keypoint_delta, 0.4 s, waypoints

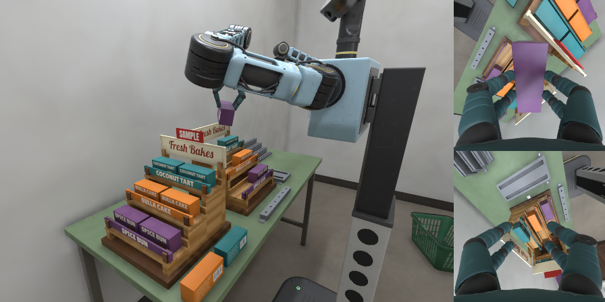R 229 80 1234, -21 97 -13, 52 0 -85, 54, tips 18 -35 131, 19 35 131, -19 34 131, -19 -35 131. L 0 92 835, -18 98 13, -98 -16 -10, 42, tips 19 29 131, 19 -29 131, -19 -29 131, -19 29 131. Base. Camera 532, 0 31 95, 100 0 0

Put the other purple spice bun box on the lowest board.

R500500500497501507503502500t500500500i500500500m500499500r500500500 L500500501515502503486497500t500491498i500514497m500513497r500486497 B446457535
